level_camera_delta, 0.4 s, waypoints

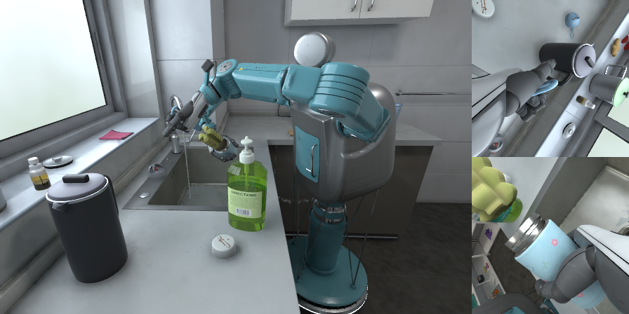R -13 342 862, 92 17 -35, -33 83 -45, 27, tips 14 22 122, 21 69 123, 3 60 123. L -208 143 612, -100 0 2, 1 -93 37, 0, tips 64 -96 79, 22 -45 60, 4 -44 55. Base. Camera 695, -1 39 92, 100 1 0

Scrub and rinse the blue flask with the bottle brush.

R500499500500500500485t503531491i500488498m501489495 L500500500500500500500t499500500i500497495m501495496
